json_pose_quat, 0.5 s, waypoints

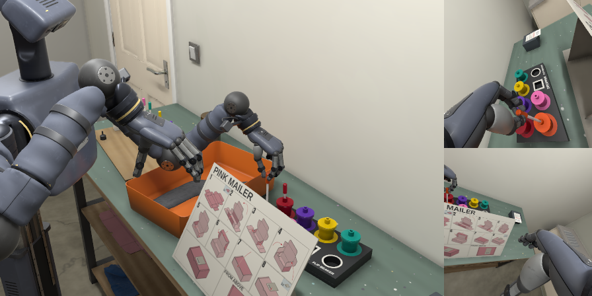R 459 -200 1321, 0 0 -100, 97 26 0, 96, tips 15 -12 123, 21 106 124, 4 106 125, -13 107 122, -28 104 102. L 582 239 1090, 1 -1 -100, -98 22 -1, 4, tips 15 -37 124, 24 -56 125, 6 -57 125, -10 -43 56, -22 -42 51. Base. Camera 792 -974 1783, -24 86 -44, 96 26 -2
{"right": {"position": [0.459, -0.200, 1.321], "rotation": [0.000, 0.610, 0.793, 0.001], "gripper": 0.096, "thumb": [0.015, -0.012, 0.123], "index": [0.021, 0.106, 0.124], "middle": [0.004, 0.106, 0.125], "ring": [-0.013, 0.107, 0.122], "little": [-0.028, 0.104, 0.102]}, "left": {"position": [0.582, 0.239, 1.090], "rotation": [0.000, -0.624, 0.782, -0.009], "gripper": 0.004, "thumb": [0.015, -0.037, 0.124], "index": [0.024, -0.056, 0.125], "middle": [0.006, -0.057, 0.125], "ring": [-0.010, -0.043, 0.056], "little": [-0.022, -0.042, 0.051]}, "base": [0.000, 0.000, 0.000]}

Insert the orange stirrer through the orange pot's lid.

{"right": {"rotation": [0.000, 0.615, 0.788, 0.001]}, "left": {"position": [0.583, 0.238, 1.037], "gripper": 0.000, "thumb": [0.018, -0.049, 0.121], "index": [0.022, -0.048, 0.122], "middle": [0.006, -0.053, 0.123], "ring": [-0.010, -0.044, 0.055], "little": [-0.022, -0.041, 0.052]}}
